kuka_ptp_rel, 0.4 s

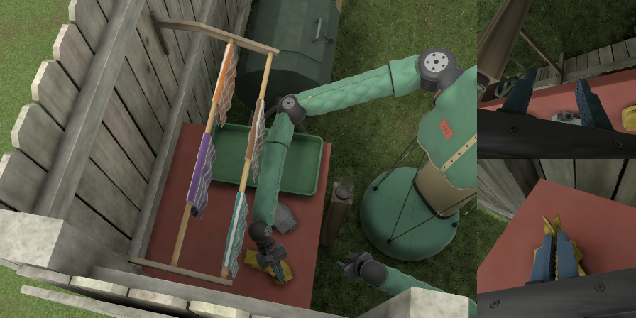R joints 72 24 -84 75 -66 49 -55, 905 95 68, 0 76 -65, 100 0 0, 5. L joints 25 38 -29 121 67 -93 -32, 650 155 55, 7 -48 -87, 99 15 0, 49. Torso joints 729. Base. Camera 1053 346 1820, -12 -40 -91, -89 45 -8

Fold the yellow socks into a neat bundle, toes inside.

R: PTP_REL {A1 -8.44, A2 0.30, A3 9.12, A4 -3.02, A5 9.07, A6 1.03, A7 -14.67}
R: GRIP(0.0)
L: PTP_REL {A1 -0.03, A2 0.02, A3 0.03, A4 -0.03, A5 0.03, A6 0.03, A7 -0.05}
